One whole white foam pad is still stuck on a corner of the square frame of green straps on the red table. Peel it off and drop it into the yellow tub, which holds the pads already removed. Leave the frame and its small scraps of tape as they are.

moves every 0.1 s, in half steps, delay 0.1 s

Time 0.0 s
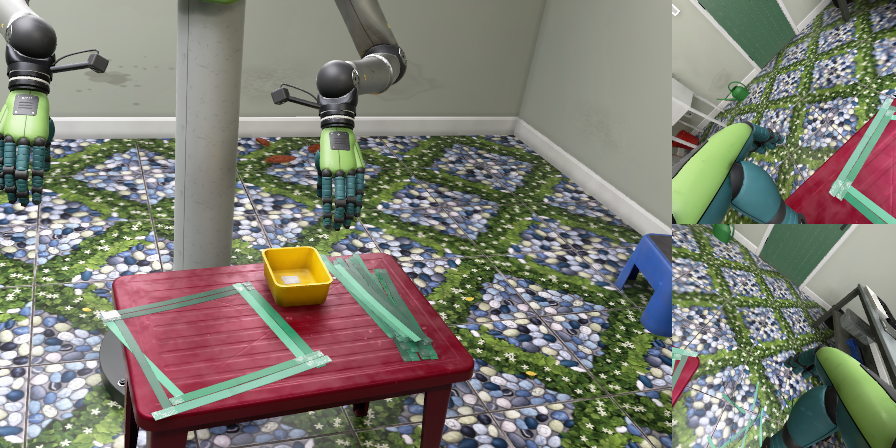C528 R400636523500600500516500401096t515488623i521606624m504606625r487607622l472604602e354588621 L515649550499600499484501599096t515512623i521394624m504394625r487393622l472396602e542612654

hold
Lt507496501i500497499m500499500
Lt537474501i501491496m500491499r500496499
Lt557443487i503475486m500478495r499487495l497496497
Lt549419467i505470479m500461483r497472485l494491493
Lt509413453i504473478m500465479r496470480l490484486
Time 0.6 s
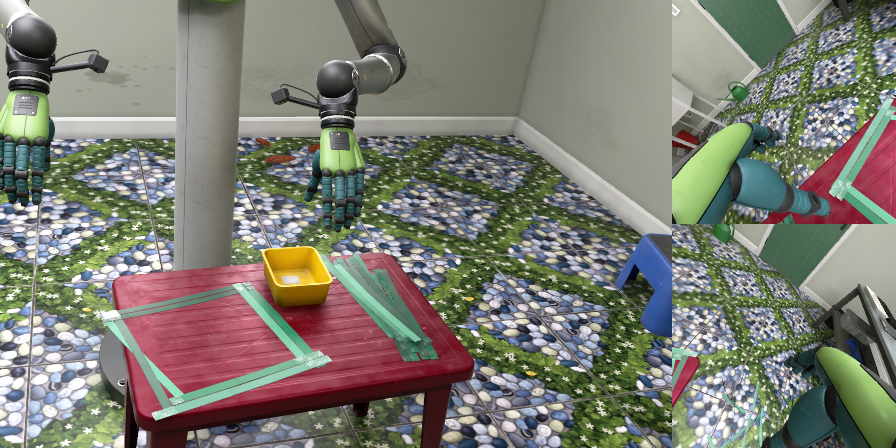C528 R400636523500600500516500401096t515488623i521606624m504606625r487607622l472604602e354588621 L515649550499600499484501599088t553487623i522384620m504383624r487388620l471395602e542612654

Lt485440464r496480484l491484485
Li501495495m501492492r498491492l494492492
Lt488491496i501498497m501500500
Lt494502506i502506505m500525518r500511509l499502501
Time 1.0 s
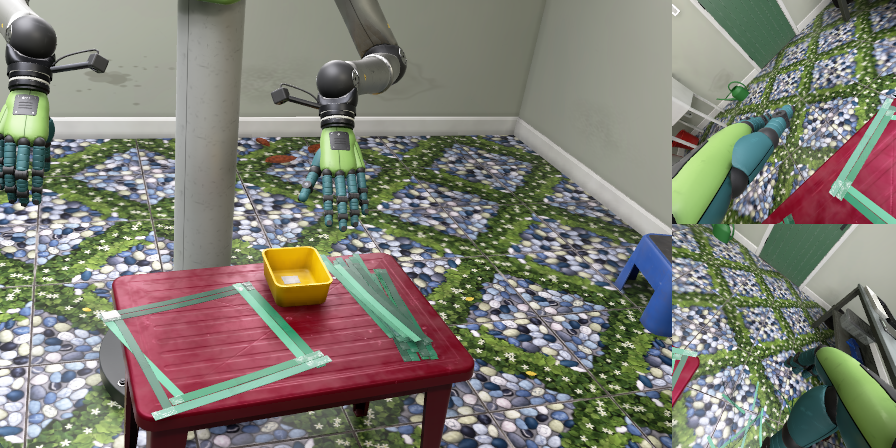C528 R400636523500600499516500401096t515488623i521606624m504606625r487607622l472604602e354588621 L515649550499600499483501599031t563401577i526361602m504348603r483358600l462380589e542612654

Lt491511513i502516512m500583518r503559522l503526514
Lt484517516i503518513m501606477r506598494l512567505
Lt479519514i502519510m501577440r507586451l516577470
Lt483510504i501511504r502543440l510549450
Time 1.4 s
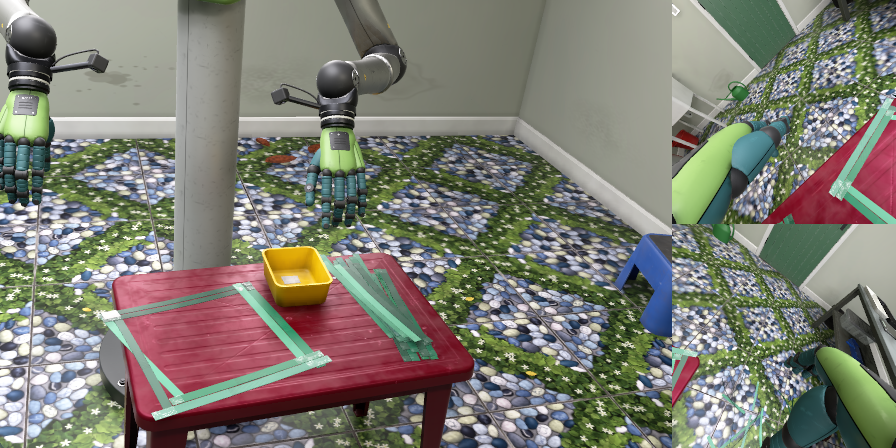C528 R400636523500600500516500401096t515488623i521606624m504606625r487607622l472604602e354588621 L515649550499600499484501599000t550409589i528379617m504432619r488420620l468414606e542612654

Lt490506501i500506501l506512462
Li500503500m500499494l503499485
Lt500503501i500499499r500499497l501499495
Rm500498500 Lt500502500l501500498
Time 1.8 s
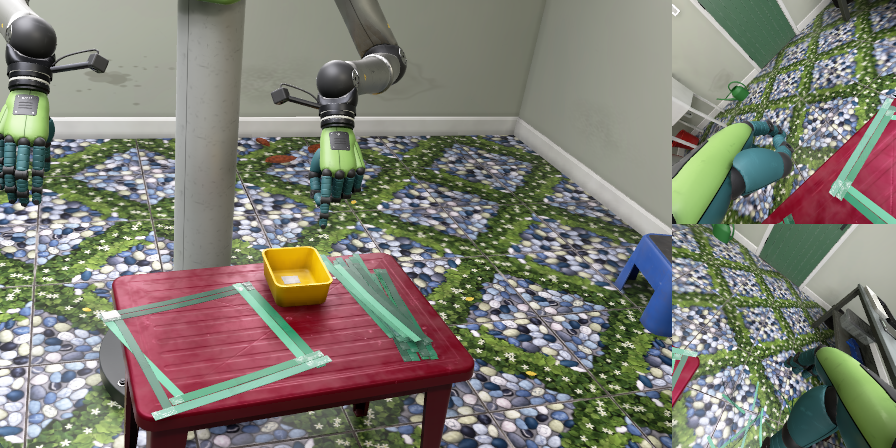C528 R400636523500600500516500401096t515488623i521606624m504606625r487607622l472604602e354588621 L515649550499600499484501599000t533420594i529392622m505460564r490463560l478463557e542612654

Ri498500500m500481499r500489501l500498501 Lt500501500
Ri496500500m500456485r500458494l502476507
Ri495500500m502445462r502437467l506446496
Rm502460457r503450448l507440468
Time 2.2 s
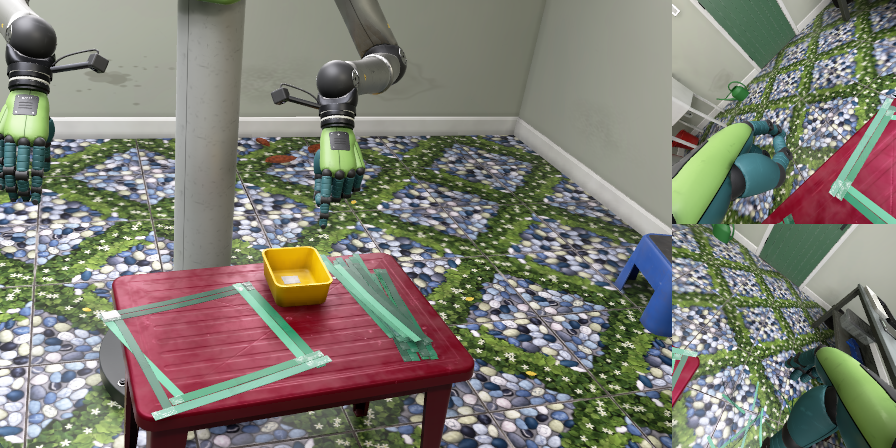C528 R400636523500600499516500401091t515488623i519605624m504583622r487589622l472597606e354588621 L515649550499600499484501599000t533422594i529390621m505459564r490462559l478463555e542612654

Ri498500500m502483470l505463455
Rl501490465
Rm500499494l500500486
Ri500499500m500500495r500501495l500501494
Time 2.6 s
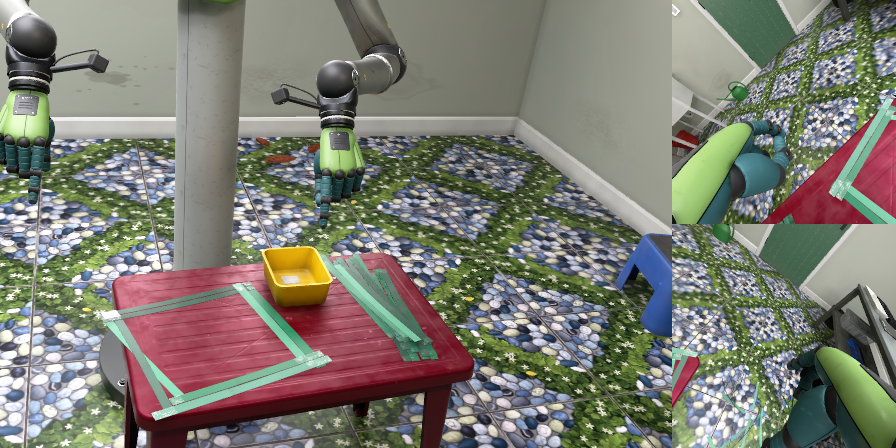C528 R400636523500600499516500401071t515488623i515605624m506543579r490539571l479538566e354588621 L515649550499600499484501599000t533422594i529390621m505459564r490462559l478463555e542612654

R502510507t500506501i500494501 L491506504500504500500
R504524518500496500500t500511501i500489501 L476518506500510500500
R508544533500494500500t500512501i500486498 L453532512502518499500
R510564546500492500500t500511499i500486492 L431548519505528497500
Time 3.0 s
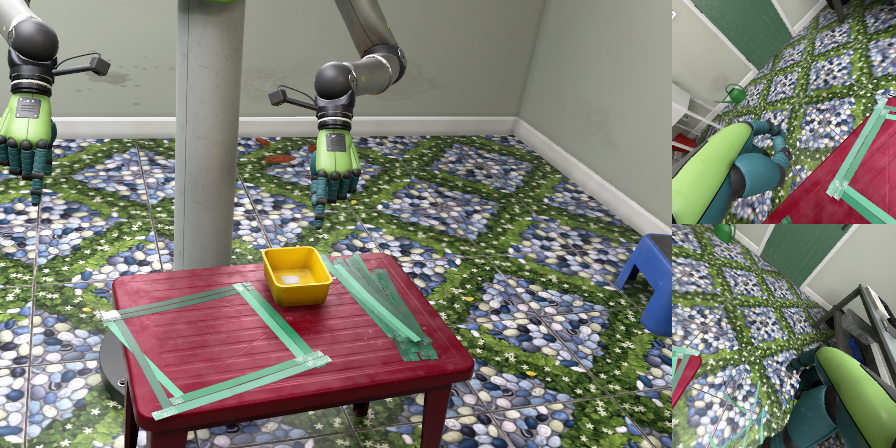C528 R401638524500600499517500401062t515494624i515598625m506543574r490540566l479539560e353590623 L513650551499600499487501599000t533422594i529390621m505459564r490462559l478463555e541612654

R512576555500490500500t500511493i500486485 L420556520502534499500
R512580557500490500500t500513485i500489486 L418558521502534499500
R512576555500490500500t500510484i501490491 L418556521504532499500
R512578555500490500500t501509489i501497497 L418558521504534499500
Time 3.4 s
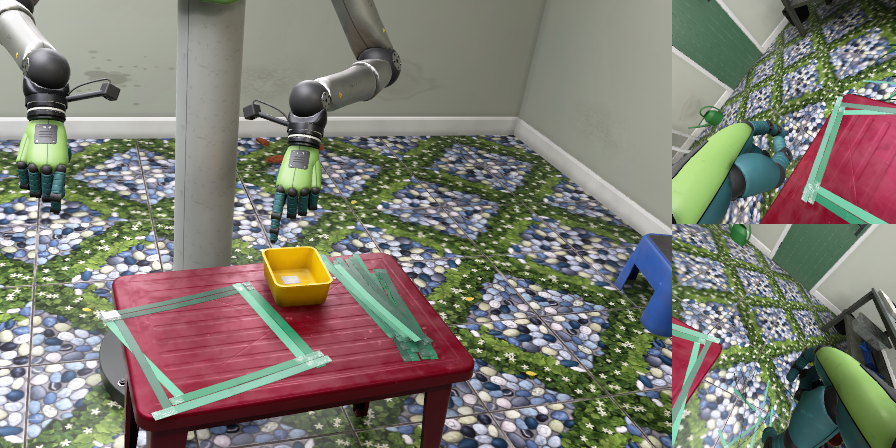C528 R403654536500600499524499403035t516510617i516578611m506543574r490540566l479539560e352598631 L496662555502600502510498599000t533422594i529390621m505459564r490462559l478463555e538614654

R514580556501488498500t500504495i500497499 L418560521504534499500
R513578553501490498500t500503499i500497500e500522531 L422560520502534499500
R512582555502490501500t500502500i500499500 L420562522502534499500
R511580553500490500500t501505499i501495498m500500499r500500499l500500499 L422562520504534499500
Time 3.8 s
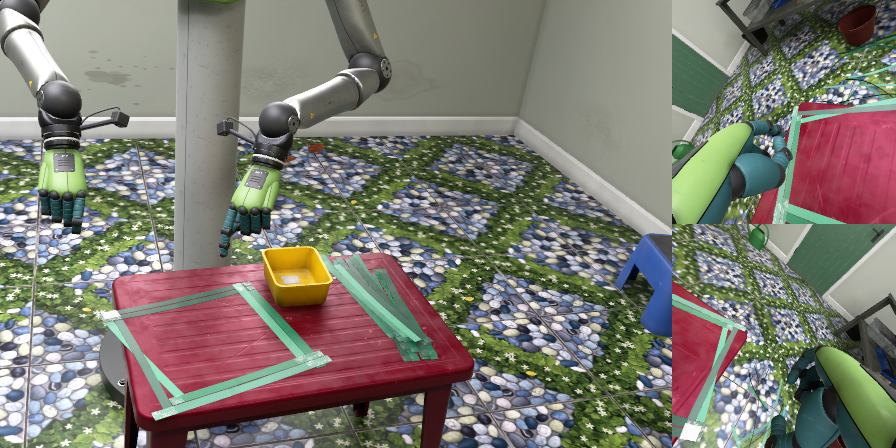C528 R406672548500600500532500405025t516518607i516573608m506543574r490540566l479539560e351604639 L478676560504600505536494593000t533422594i529390621m505459564r490462559l478463555e533617650

R511580551500490500500t501502500i500499500m500501500r500500499l501500500 L424562519504534499500
R511582551500490500500t500501500i500498500m500501500 L422564520504534499500
R512582549500490500500t500506499i501494499m500500498r500501498l500500498 L424566521502532499500
R510582546500490500500t500501500i500501500m500499500r500500501l500500501 L429568518502532499500
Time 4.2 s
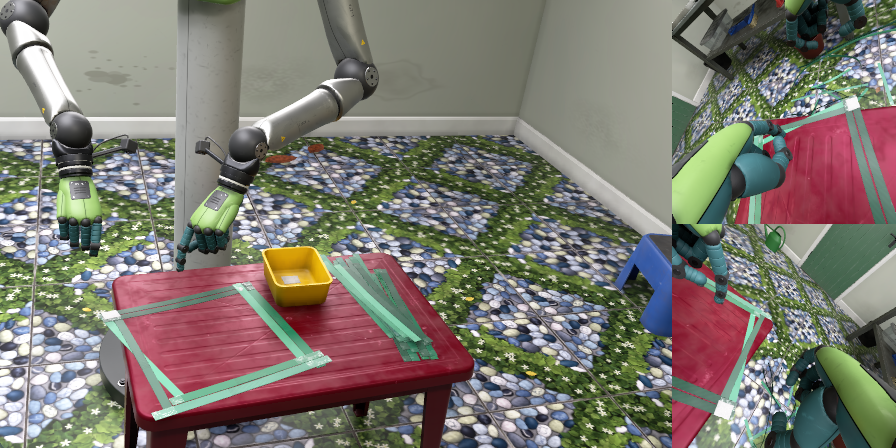C528 R409690559500600500539500408021t517521606i517570607m506544574r490540566l479539559e354609646 L461690565507600507558490581000t533422594i529390621m505459564r490462559l478463555e526619643

R511584544500490500500r500500501l500500501 L429572518504534499500
R509588542500490500500m500500502 L431574517504534499500
R509582536500490500500 L444572516502530499500
R506570524500492500500 L460564512502526501500
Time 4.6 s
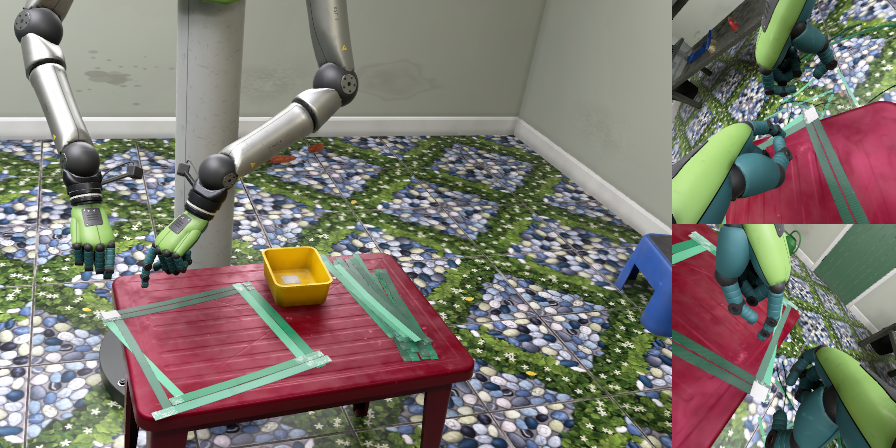C528 R411709569499600500546501411019t517523606i517571607m506543574r490540566l479539560e361613648 L445706569511599507577487563000t533422594i529390621m505459564r490462559l478463555e514621634

R503550513500494500500 L476550506502520501500
R500534506500496500500 L489534503502512501500
R499518502 L495520503500506500500
hold
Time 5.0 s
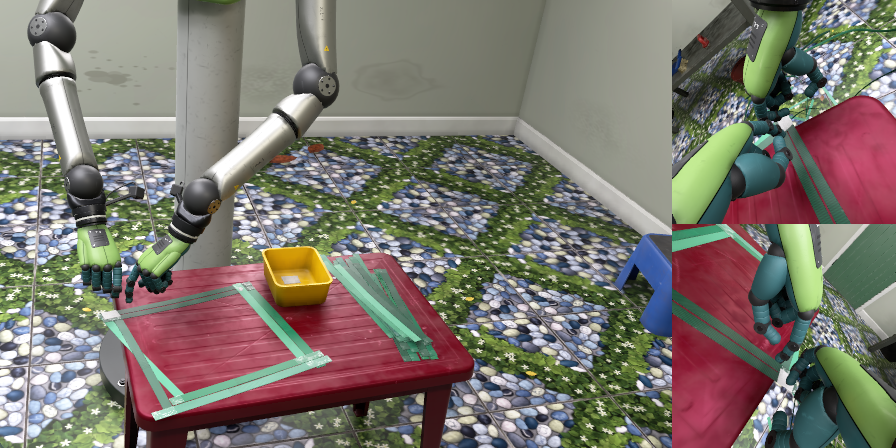C528 R412721573500600501551501414020t517523606i517571607m506544575r490540566l479539560e368613644 L439717571512599507585486550000t533422594i529390621m505459564r490462559l478463555e505620627

hold
R500500500
L502500499
hold
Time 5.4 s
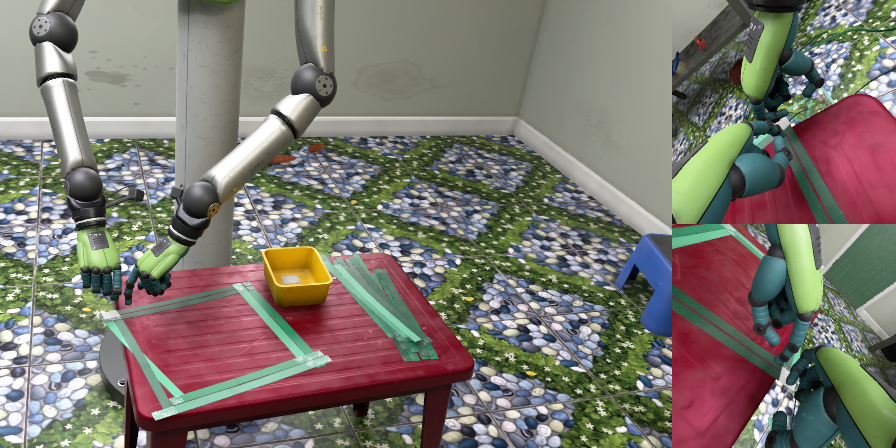C528 R412722573500600501551501414020t517523606i517571607m506544575r490540566l479539560e369613643 L439718571512599506586486550000t533422594i529390621m505459564r490462559l478463555e505620626

L503508497
R499502502 L502518492
R498502501 L502522492
R498502501 L501518496
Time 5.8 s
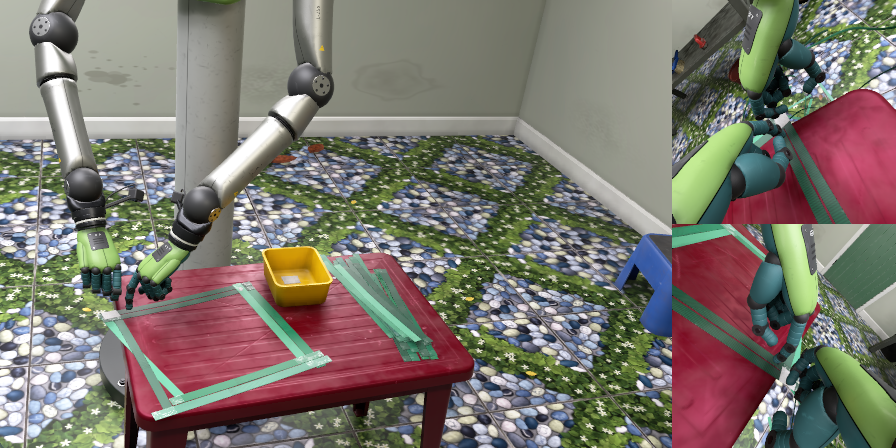C528 R412722573500600501551501414020t517523606i517571607m506544575r490540566l479539560e369613643 L440721570512599507586486550000t533422594i529390621m505459564r490462559l478463555e503620625

L502516501
R498502501 L504514501
L503512503
R498502501
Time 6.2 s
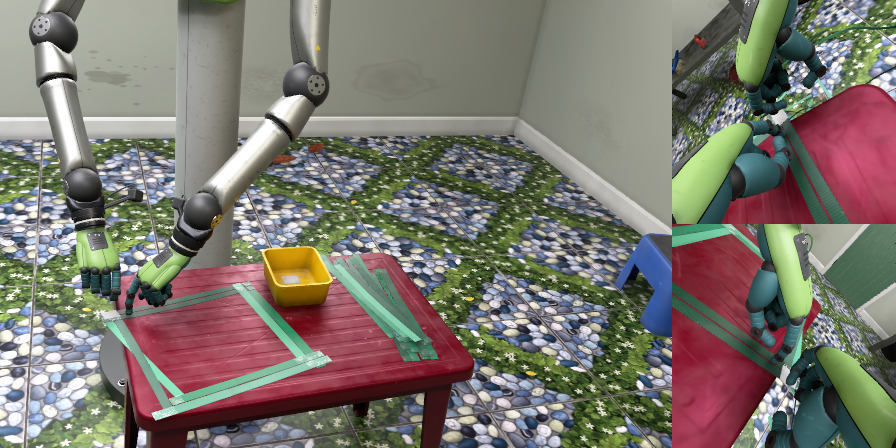C528 R411722573500600501551501414020t517523606i517571607m506544575r490540566l479539560e369613643 L440723570511599506586487550000t533422594i529390621m505459564r490462559l478463555e501619624

L503510505i499501501
R498502501 L502510509
R498502501 L500510515i500500501
L497508520
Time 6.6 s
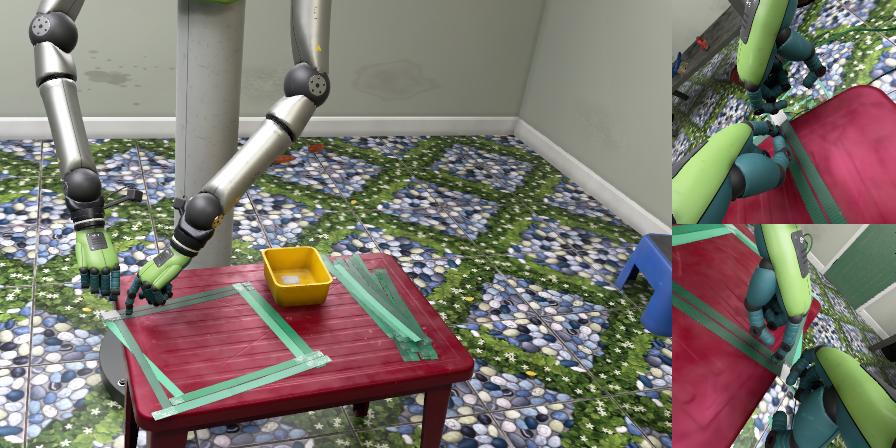C528 R411722573500600501551501414020t517523606i517571607m506544575r490540566l479539560e369613643 L440724570510599505586489550000t533422594i527390621m505459564r490462559l478463555e501620624

R498502501 L493508527
L492508531503502497500i502503501
R498502501 L493508535
L493508535i502504501
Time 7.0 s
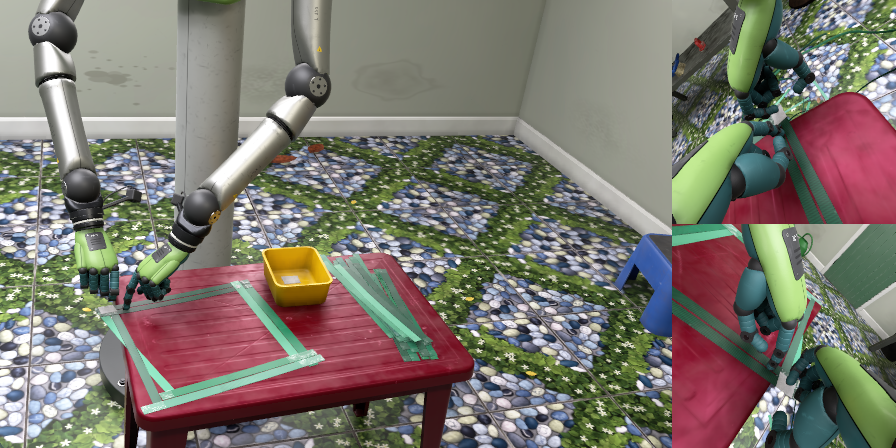C528 R410723574500600501551501414020t517523606i517571607m506544575r490540566l479539560e368613643 L437724575510599506586489550000t533422594i528387621m505459564r490462559l478463555e502621627

L494506531
R498502501 L495506528i502505501
L496508524
R498502501 L498508516i501505502
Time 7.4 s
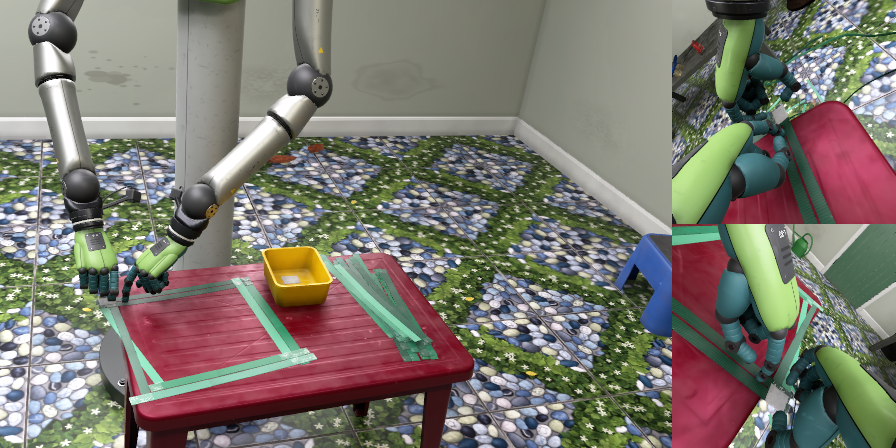C528 R410723574500600501551501414020t517523606i517571607m506544575r490540566l479539560e368613643 L436724581510599506586488550000t533422594i529388620m505459564r490462559l478463555e503622632

L501508513
Li501505502
L502508507i501506502
Li501507502
hold
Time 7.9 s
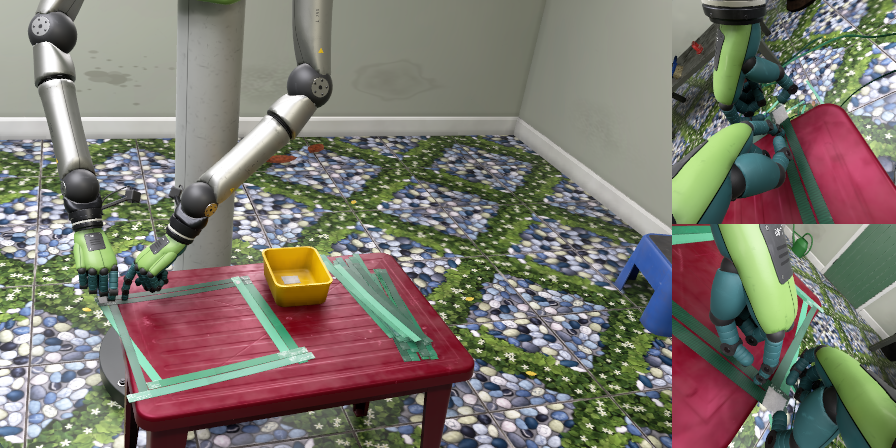C528 R410723574500600501551501414020t517523606i517571607m506544575r490540566l479539560e368613643 L435724582510599506586489550000t533422594i529388621m505459564r490462559l478463555e503622633

R500500500500502500500 L505500503
R499502502500504500500 L506490502i501507503
R499504504500506500500 L498488501i500506502
R498502501500508500500 L485492502i499499500
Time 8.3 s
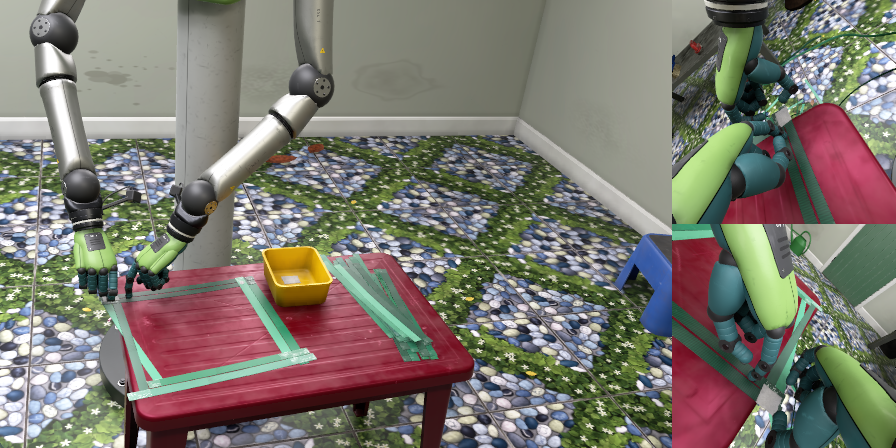C528 R410724575500600501549501413020t517523606i517571607m506544575r490540566l479539560e369613644 L436722582511599506586487549000t533422594i530395623m505459564r490462559l478463555e504622634

R499502502500508500500 L485502502501500498500i499495499
R499504502498506499500 L494510500i499495498
R499504502498506499500 L501512502
R498504501500508500500 L503512503i500499499
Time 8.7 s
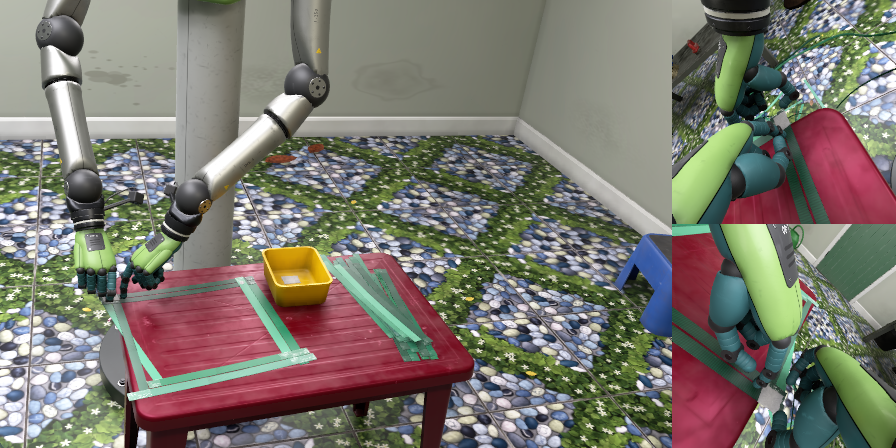C528 R409724575500600500544500410020t517523606i517571607m506544575r490540566l479539560e370616648 L433723583512599507586487549000t533422594i529391622m505459564r490462559l478463555e501623634

L505512503
R498502501 L505512503
Li499500501
hold
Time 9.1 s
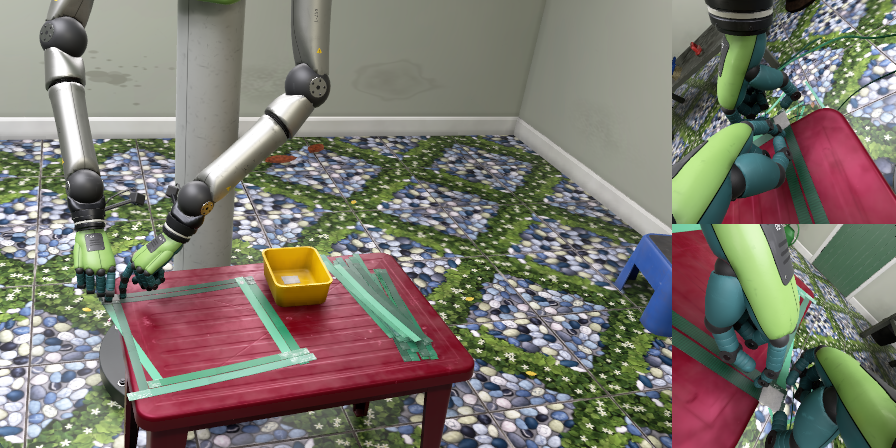C528 R409725575500600500541500409020t517523606i517571607m506544575r490540566l479539560e371617650 L433723583510599506586489549000t533422594i529391621m505459564r490462559l478463555e501622634

Li499499500
L502506501
L500500500
L499492498
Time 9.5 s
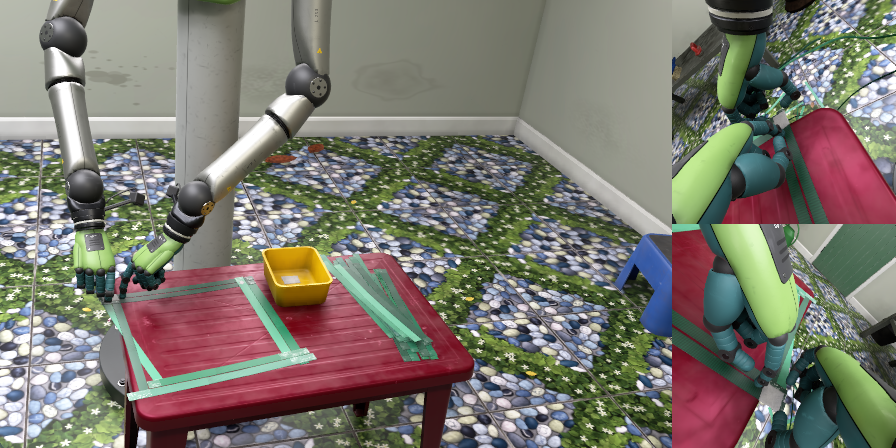C528 R409725575500600500541500409020t517523606i517571607m506544575r490540566l479539560e371617650 L433723583510599506586488549000t533422594i529389621m505459564r490462559l478463555e502622634

L499484498
L503486503
R501500502500502500500 L511492513i501501500
R503500503 L511502513
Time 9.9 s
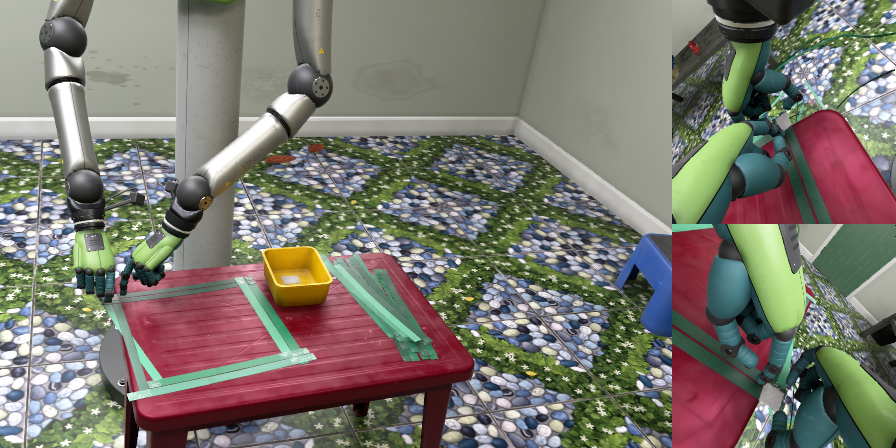C528 R409725575500600500541500409020t517523606i517571607m506544575r490540566l479539560e371617650 L434721583512599507586486549000t533422594i528390621m505459564r490462559l478463555e503623634

R503500503500502500500 L507510506
R503500503 L500514500
R503500505 L500512500
R503500505500502500500 L503512503
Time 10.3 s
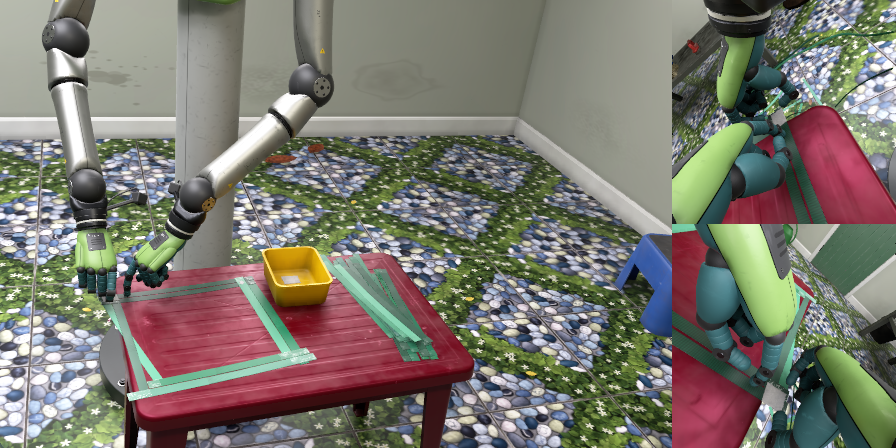C528 R410725576500600500540500408020t517523606i517571607m506544575r490540566l479539560e372618652 L435723585512599507586486549000t533422594i529390621m505459564r490462559l478463555e503623635

L503512503
R501500502 L505512503
Li499500501
hold
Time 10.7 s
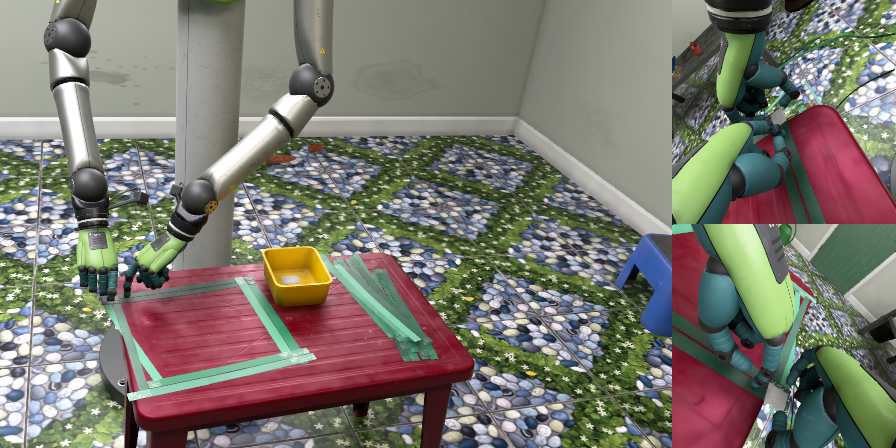C528 R410724577500600500539500408020t517523606i517571607m506544575r490540566l479539560e372618653 L435724584510599506586488549000t533422594i529390621m505459564r490462559l478463555e504623635

hold
R500502500 Li499500500
R500510500 Li499499499
R501516498
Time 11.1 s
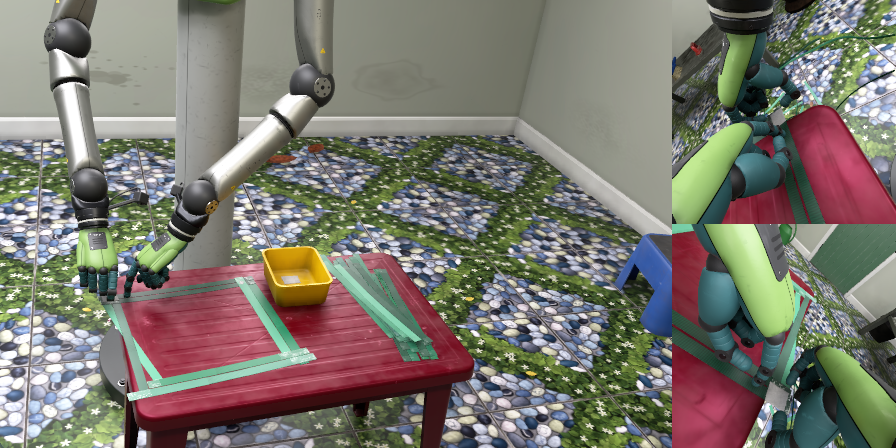C528 R410725577500600500539500408020t517523606i517571607m506544575r490540566l479539560e372618653 L435724585510599506586489549000t533422594i529390622m505459564r490462559l478463555e504623635

R501514498 Li499500500
R501512498
R500512500 Li499502501
R500508500 Li500503501
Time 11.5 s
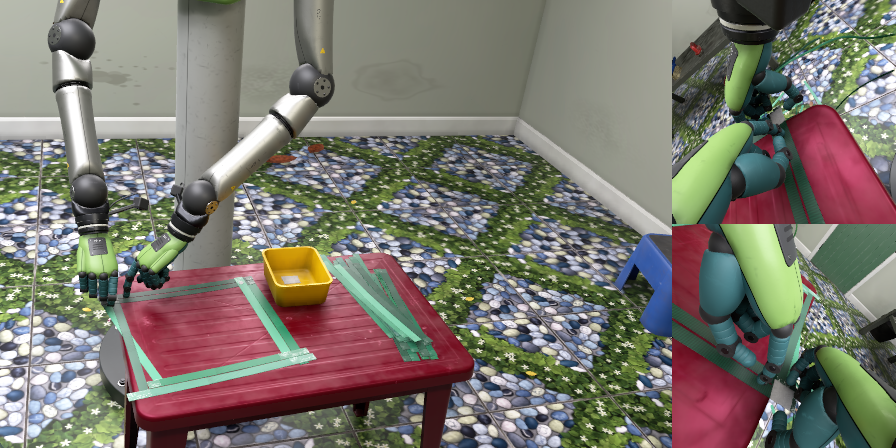C528 R410728577500600500539500408019t517523606i517571607m506544575r490540566l479539560e376617650 L435724585510599506586489549000t533422594i529388621m505459564r490462559l478463555e504623635

R499506502
Ri499501502
Li499504502
Ri499502503
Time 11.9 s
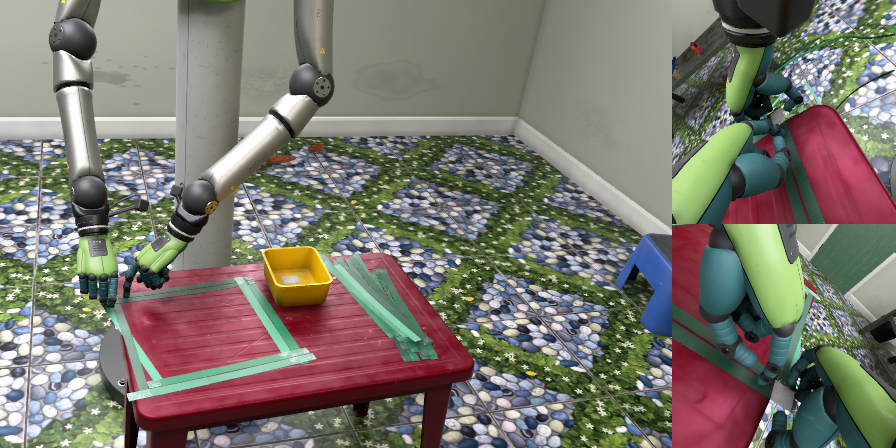C528 R410728576500600500539500408019t517523606i517570606m506544575r490540566l479539560e377617649 L435724585510599506586489549000t533422594i529388621m505459564r490462559l478463555e504623635

Rt501503500i500499502
Rt501505500i500496502
Ri500496501
Rt500503500i500496501
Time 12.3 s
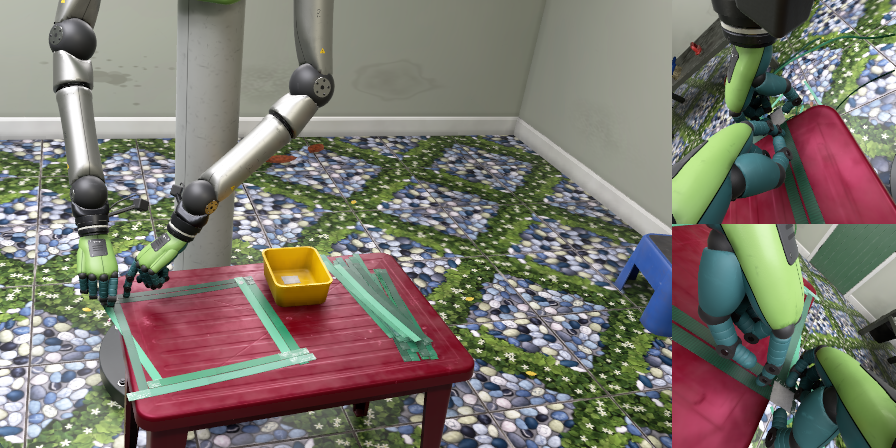C528 R410728576501600500539500408015t517526606i517568607m506544575r490540566l479539560e377617649 L435724585510599506586489549000t533422594i529389621m505459564r490462559l478463555e504623635

Rt500502500i500496501 Li499504501
Rt500502500i500496501
Rt500502500i500501501 Li499505501
Rt500503500
Rt500504500
Rt500500499i500500501 Li499506502
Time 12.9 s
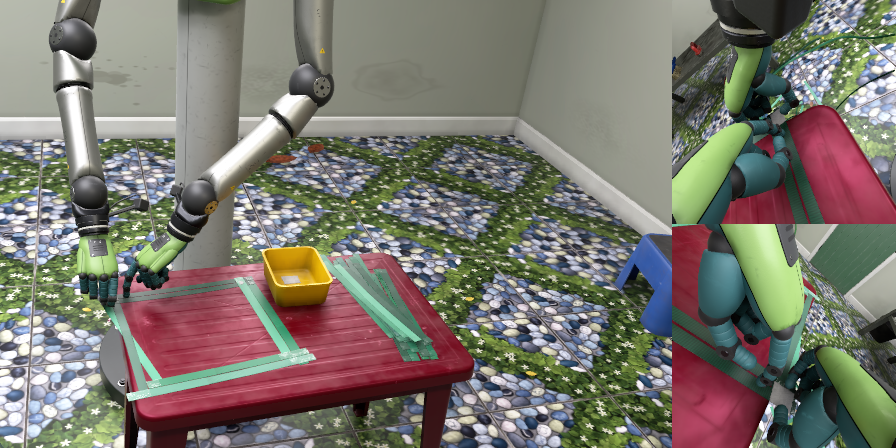C528 R410728576500600500539500408010t517530607i518567607m506543575r490540566l479539560e377617649 L435724585510599506586489549000t533422594i529389620m505459564r490462559l478463555e503623635

Rt500501499i500498500m500500499r500500499l500500499
Rt500502498i500496499m500500497r500500497l500500497
Rt500503498 Li499507503
R497506503t501504498i501495499m500500497r500500497l501500497
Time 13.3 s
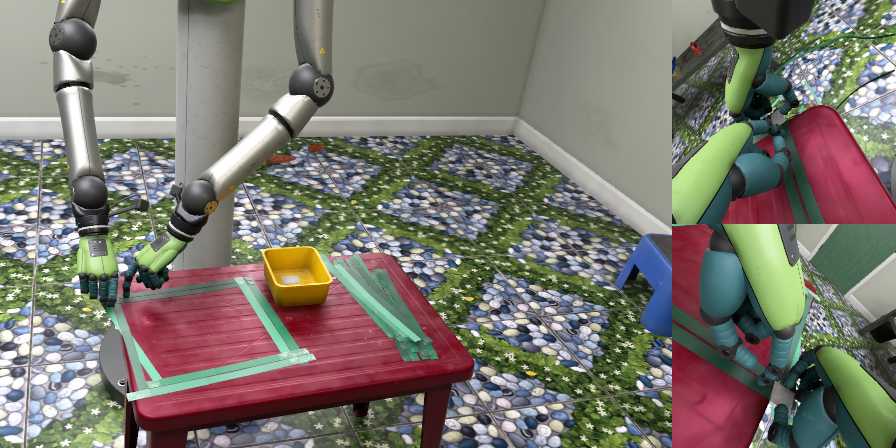C528 R410728576500600500539500408010t517530606i517567606m506544573r490540564l479539558e377617649 L435724584510599506586489549000t533422594i529389620m505459564r490462559l478463555e503623635

Rm500500497r500500497l501501498
Rt501505498i501495499m500500497r500500497l501501498
Rm500500497r500500497l500500498
Rt500507498i500494499m500500497r500500497l500500498
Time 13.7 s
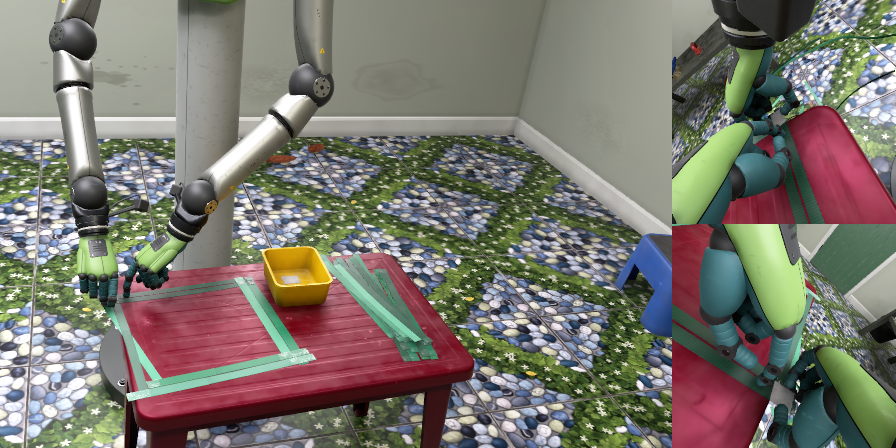C528 R410728576500600500539500408010t518530606i518566606m506544569r490540561l479540555e377617648 L435724584510599506586489549000t533422594i529390621m505459564r490462559l478463555e503623635

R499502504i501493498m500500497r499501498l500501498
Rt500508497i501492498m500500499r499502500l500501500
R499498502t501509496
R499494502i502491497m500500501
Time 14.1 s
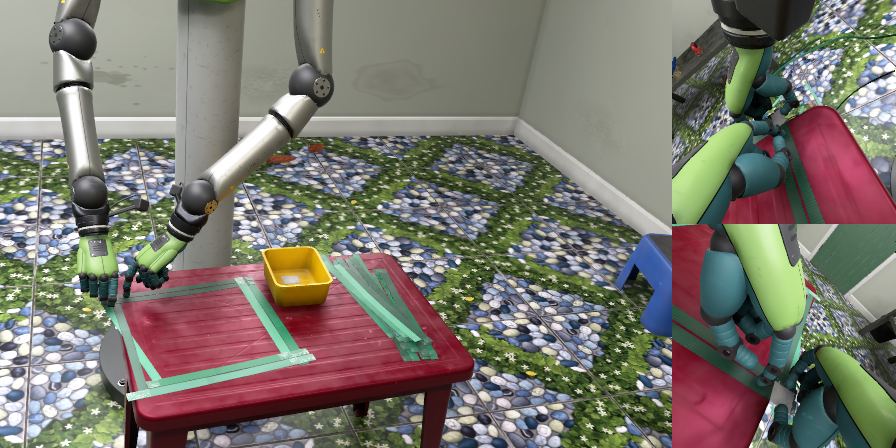C528 R410728576500600500539500408010t517530607i517566607m506544566r490541559l479541553e377617649 L435724584510599506586489549000t533422594i529390621m505459564r490462559l478463555e503623635

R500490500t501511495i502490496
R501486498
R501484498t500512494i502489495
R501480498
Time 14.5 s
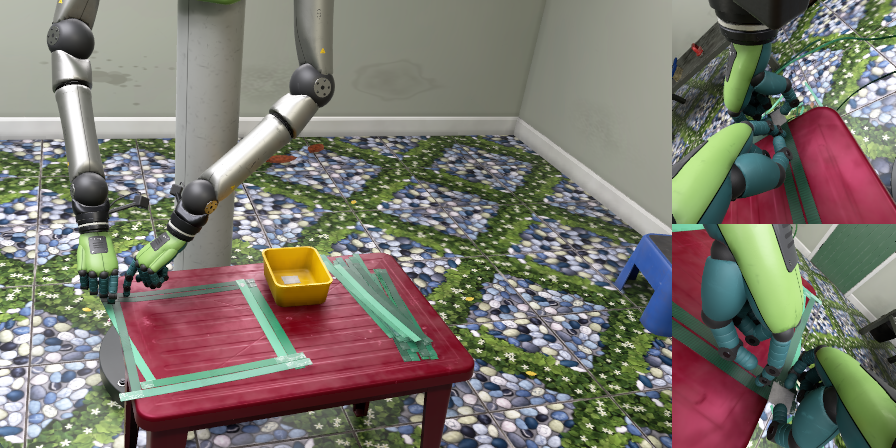C528 R410726576500600500539500408010t518530607i518566607m506544567r490542559l478541554e375618651 L435723584509599506586489549000t533422594i529391622m505459564r490462559l478463555e504623635

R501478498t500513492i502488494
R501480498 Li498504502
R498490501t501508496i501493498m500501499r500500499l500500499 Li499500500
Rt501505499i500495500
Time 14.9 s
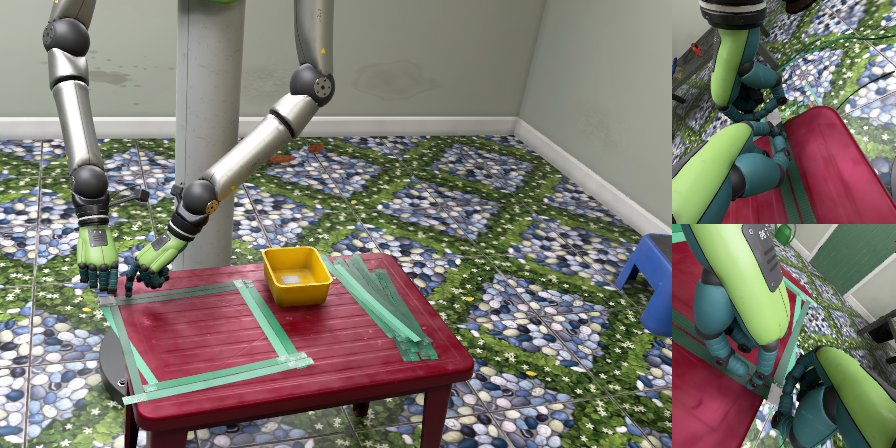C528 R410722576500600500539500408000t518541601i520555602m506544567r490542559l478541554e371619655 L435723585509599506586489549000t533422594i528394623m505459564r490462559l478463555e504623635

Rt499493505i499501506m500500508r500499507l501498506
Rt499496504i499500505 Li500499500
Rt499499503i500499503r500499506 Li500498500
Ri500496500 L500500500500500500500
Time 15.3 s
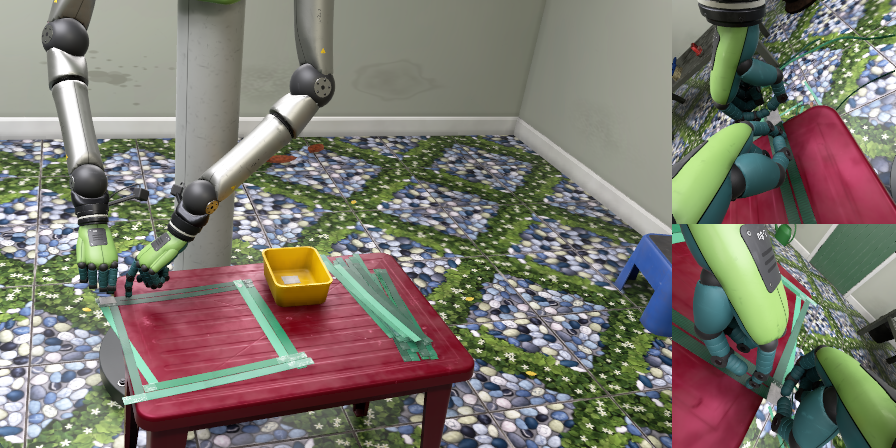C528 R410722576500600500539500408000t518538606i519555608m506544574r490540565l479539559e371619655 L435723585509599506586489549000t533422594i528393622m505459564r490462559l478463555e504623635

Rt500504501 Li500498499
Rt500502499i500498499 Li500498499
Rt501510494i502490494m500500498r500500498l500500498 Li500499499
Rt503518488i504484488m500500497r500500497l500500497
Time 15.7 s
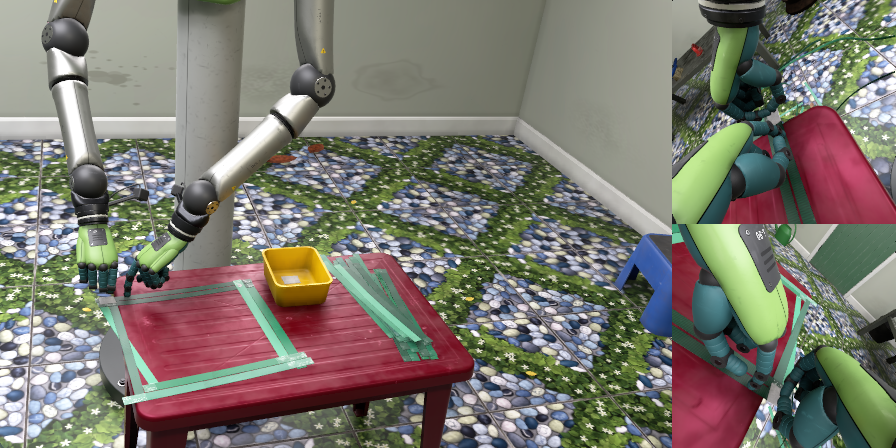C528 R410722576500600500539500408000t517540606i519552608m506544574r490540566l479539560e371619655 L435724585509599506586489549000t533422594i528390622m505459564r490462559l478463555e504623635

Rt503520486i504482486r500500498l501500498
Rt503513491i503489491 L499496498
R499502498t501499498i500504498m500500501r500500501l500500501 L497490497
R499504496t499483501i498519501m500500502r500500502l500500502 L499484498
